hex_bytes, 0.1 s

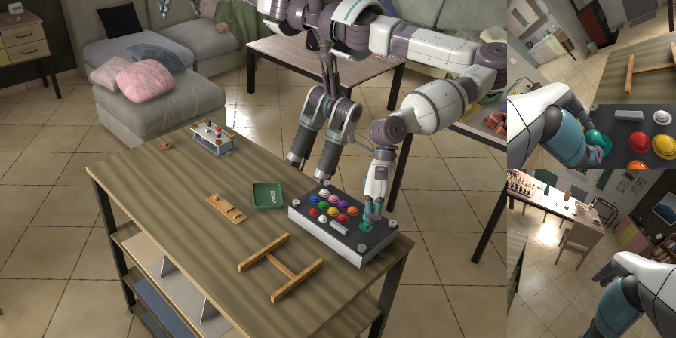R -309 550 1866, 1 100 0, -97 1 -25, 119, tips 21 -14 152, 30 130 154, 6 130 155. L 345 856 928, 1 100 0, 18 0 98, 16, tips 22 -33 154, 23 -84 154, 8 -54 90. Base. Camera 1862, 0 60 80, 100 0 0

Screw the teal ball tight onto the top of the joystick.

8008008008008008000008008008008008008008008008007F98057FC8018018F7E33800800800800800800800800800800800800
